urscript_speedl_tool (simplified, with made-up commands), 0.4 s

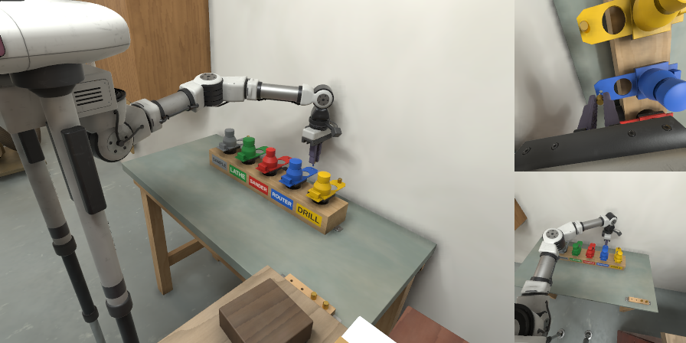R 217 502 988, 0 100 0, -72 0 -69, 12. Base. Camera 640, 2 49 87, 100 -3 0

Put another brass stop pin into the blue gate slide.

speedl(in_tool([0.000, 0.001, 0.009, 0.00, 0.00, 0.00]), a=5)
rq_move(254)
set_base([0.000, 0.000, 0.000])
